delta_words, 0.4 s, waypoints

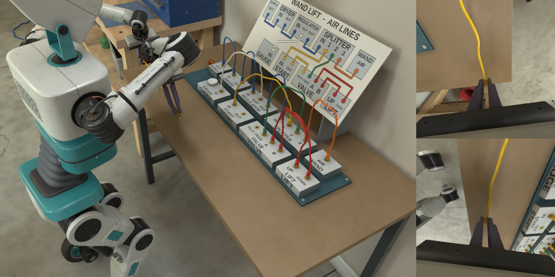R -117 900 1168, 27 91 -31, 92 -15 37, 12. L -300 902 1566, -9 92 38, -90 9 -42, 12. Base. Camera 1783, 0 67 75, 100 0 0

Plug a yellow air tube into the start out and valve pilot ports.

R right 83 up 37 near 38 tipaway 24 cw 6 tipright 4 close 12 L right 95 up 37 near 77 tipnear 15 ccw 4 tipright 16 close 12
